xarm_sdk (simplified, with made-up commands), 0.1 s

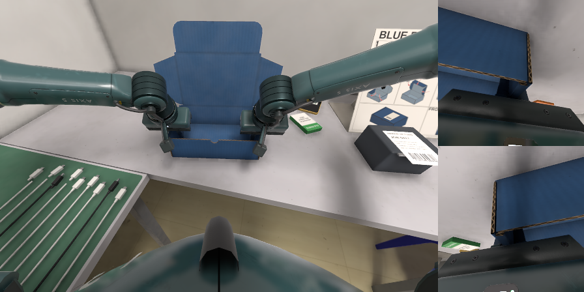R 492 -112 23, 46 -2 -89, 4 100 0, 9. L 504 128 27, 47 -2 -88, 3 100 0, 9. Base. Head 0 45. Camera 111 0 364, 71 0 -71, 0 -100 0
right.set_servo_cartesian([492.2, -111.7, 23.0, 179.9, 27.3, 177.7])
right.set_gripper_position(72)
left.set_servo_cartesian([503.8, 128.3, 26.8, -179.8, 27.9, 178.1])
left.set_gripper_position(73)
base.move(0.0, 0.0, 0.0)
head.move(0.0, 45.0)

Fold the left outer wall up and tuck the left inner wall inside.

right.set_servo_cartesian([487.6, -118.6, 22.5, 179.9, 27.3, 180.7])
right.set_gripper_position(51)
left.set_servo_cartesian([487.1, 121.3, 26.8, -179.9, 27.9, 181.2])
left.set_gripper_position(51)
base.move(0.0, -0.1, 0.0)
